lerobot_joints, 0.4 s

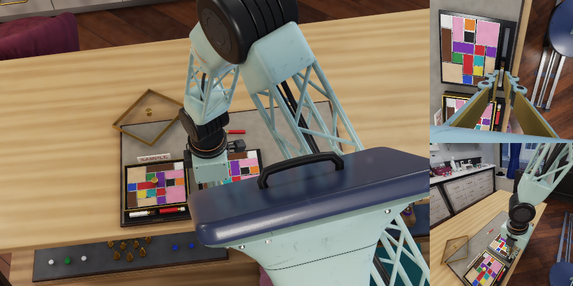R joints -30 44 118 0 18 -60, 608 338 850, 0 0 -100, -100 0 0, 13. Torso joints 155. Base. Camera -291 300 2301, 60 1 -80, -9 -99 -8
{"j1.pos": -30.3, "j2.pos": 43.8, "j3.pos": 118.2, "j4.pos": 0.3, "j5.pos": 18.1, "j6.pos": -60.2, "grip.pos": 8, "t1.pos": 155.0, "forward.pos": 0.0, "left.pos": 0.0, "turn_left.pos": 0.0}

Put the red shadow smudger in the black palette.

{"j1.pos": -29.9, "j2.pos": 42.9, "j3.pos": 117.7, "j4.pos": 0.3, "j5.pos": 19.4, "j6.pos": -60.6, "grip.pos": 13, "t1.pos": 155.0, "forward.pos": 0.0, "left.pos": -0.2, "turn_left.pos": 0.0}
